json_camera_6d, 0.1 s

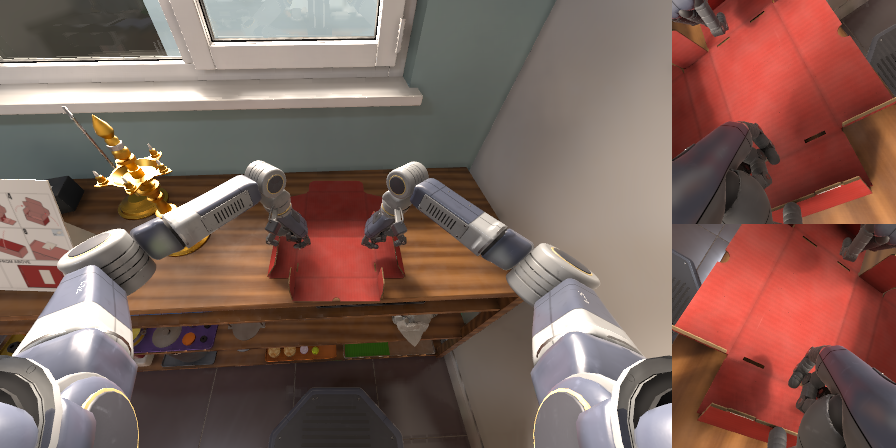R 149 66 710, 46 63 63, -87 18 46, 28, tips 16 18 106, 16 78 108, 6 44 74, -10 40 66, -22 39 60. L -148 65 712, -46 63 62, -87 -19 -45, 28, tips 18 -18 106, 16 -77 108, 6 -44 74, -10 -40 66, -21 -39 60. Base. Head 0 50. Camera 631, 0 -64 -77
{"right": {"position": [0.149, 0.066, 0.710], "rotation": [-0.178, 0.757, -0.629, -0.870, 0.178, 0.460], "gripper": 0.028, "thumb": [0.016, 0.018, 0.106], "index": [0.016, 0.078, 0.108], "middle": [0.006, 0.044, 0.074], "ring": [-0.010, 0.040, 0.066], "little": [-0.022, 0.039, 0.060]}, "left": {"position": [-0.148, 0.065, 0.712], "rotation": [0.167, 0.754, -0.636, -0.871, -0.190, -0.454], "gripper": 0.028, "thumb": [0.018, -0.018, 0.106], "index": [0.016, -0.077, 0.108], "middle": [0.006, -0.044, 0.074], "ring": [-0.010, -0.040, 0.066], "little": [-0.021, -0.039, 0.060]}, "base": [0.000, 0.000, 0.000], "head": [0.001, 0.872]}

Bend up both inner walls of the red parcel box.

{"right": {"position": [0.134, 0.074, 0.718], "rotation": [-0.177, 0.757, -0.629, -0.816, 0.245, 0.524], "gripper": 0.028, "thumb": [0.016, 0.017, 0.106], "index": [0.016, 0.078, 0.108], "middle": [0.006, 0.044, 0.074], "ring": [-0.010, 0.040, 0.066], "little": [-0.021, 0.039, 0.059]}, "left": {"position": [-0.133, 0.072, 0.720], "rotation": [0.167, 0.759, -0.629, -0.815, -0.253, -0.521], "gripper": 0.029, "thumb": [0.017, -0.016, 0.106], "index": [0.016, -0.078, 0.108], "middle": [0.006, -0.044, 0.074], "ring": [-0.010, -0.040, 0.066], "little": [-0.021, -0.039, 0.059]}, "base": [0.000, 0.000, 0.000], "head": [0.000, 0.872]}
